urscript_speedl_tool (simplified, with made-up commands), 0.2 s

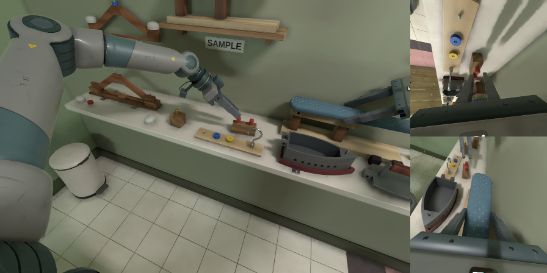R 489 366 550, -58 68 44, 42 -22 88, 71. L 117 407 618, 69 72 6, -8 0 100, 28. Base. Camera 1322, 0 65 76, 100 0 0

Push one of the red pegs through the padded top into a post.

right: speedl(in_tool([0.000, 0.000, 0.000, 0.00, 0.00, 0.00]), a=5)
right: rq_move(134)
left: speedl(in_tool([0.027, -0.002, 0.069, -0.01, 0.00, -0.02]), a=5)
left: rq_move(200)
set_base([0.000, 0.000, 0.00])
